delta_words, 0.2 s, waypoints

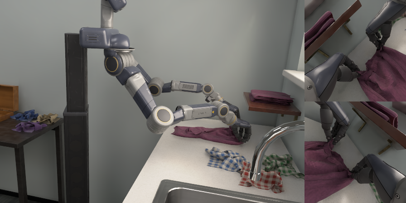R 460 495 1238, 25 96 11, 88 -27 39, 0, tips 14 43 124, 22 48 125, 3 48 126, -12 47 121, -28 49 109. L 461 475 1383, 22 97 -12, -85 25 46, 0, tips 14 -39 126, 22 -52 126, 5 -53 126, -13 -47 122, -28 -49 110. Base. Camera 1442, 1 25 97, 100 -5 0

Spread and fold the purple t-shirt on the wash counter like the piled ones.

R down 1 near 1 ccw 2t506538477i496478488m502488493r500500500l500500500 L right 2 near 14 tipnear 1 ccw 1 tipright 1t507455475i497525487m500514493r500499500l500500500 B500500500
